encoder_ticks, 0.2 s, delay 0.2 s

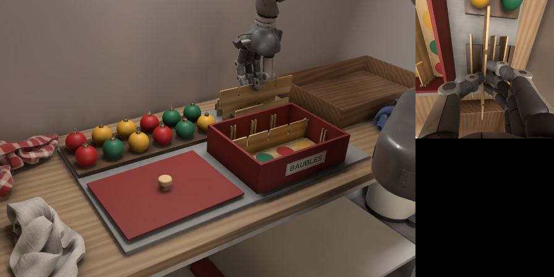R joints 20 46 -19 93 12 44 -36, 588 -339 136, 11 -5 -99, 89 -43 12, 0, tips 0 -12 175, 30 9 177, 0 9 177, -30 9 177. Torso joints 817. Base. Camera 92 783 628, 44 -75 -49, -86 -52 3
2270,2570,1834,3105,2184,2553,1641,0,0,-12,175,30,9,177,0,9,177,-30,9,177,817,0,0,2048

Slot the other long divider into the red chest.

2223,2434,1811,3240,2158,2551,1661,0,0,12,161,30,-3,172,0,-3,171,-30,-3,171,817,0,0,2048
